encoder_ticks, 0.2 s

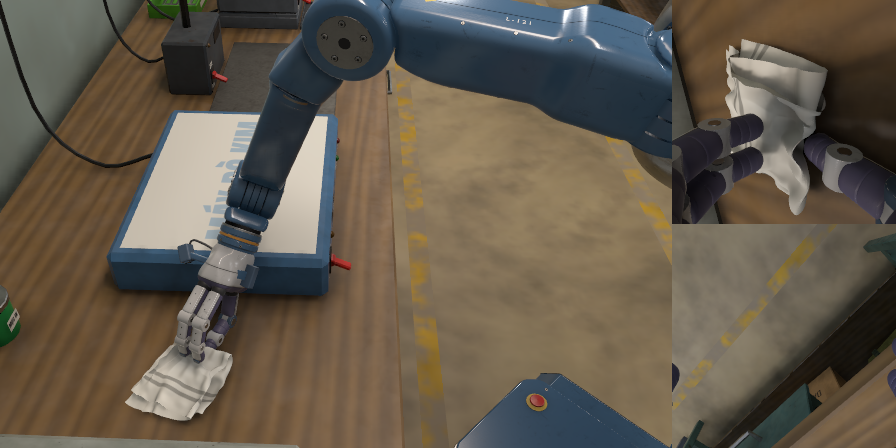R joints 117 0 66 0 -50 -90, 659 -225 942, 0 0 -100, 0 100 0, 126, tips 0 -75 146, 12 74 147, -12 74 147. L joints 104 31 79 -81 -52 150, 458 592 830, -25 67 -70, 25 -66 -71, 25, tips 0 21 145, 12 -21 146, -12 -20 147. Torso joints 781. Camera -88 850 1549, 55 -52 -65, -68 -73 1
3382,2048,2799,2048,1475,1024,126,0,-75,146,12,74,147,-12,74,147,3233,2397,2946,1129,1457,3758,25,0,21,145,12,-21,146,-12,-20,147,781

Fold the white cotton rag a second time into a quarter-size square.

3380,2048,2797,2048,1474,1024,126,0,-75,146,12,74,147,-12,74,147,3233,2404,2944,1122,1459,3756,25,0,21,145,12,-21,146,-12,-21,147,781
